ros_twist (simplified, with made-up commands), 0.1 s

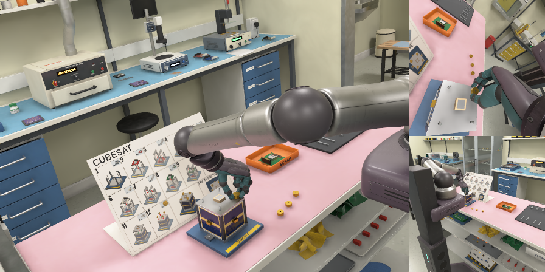R 467 239 988, 0 0 -100, -26 -96 0, 11, tips 15 34 124, 24 61 125, 6 60 125, -10 43 56, -22 42 51. Base. Camera -223 833 1585, 73 -55 -41, -64 -75 -14

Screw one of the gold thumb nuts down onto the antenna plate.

twist: {linear: {x: 0.000, y: 0.000, z: 0.000}, angular: {x: 0.03, y: 0.01, z: -1.88}}
gripper: {position: 0.000}
thumb: {thumb_x: -0.002, thumb_y: 0.020, thumb_z: -0.009}
index: {index_x: -0.003, index_y: -0.014, index_z: -0.003}
middle: {middle_x: -0.006, middle_y: -0.012, middle_z: -0.008}
ring: {ring_x: 0.000, ring_y: 0.000, ring_z: 0.000}
little: {little_x: 0.000, little_y: 0.000, little_z: 0.000}
cmd_vel: {linear: {x: 0.000, y: 0.000}, angular: {z: 0.00}}
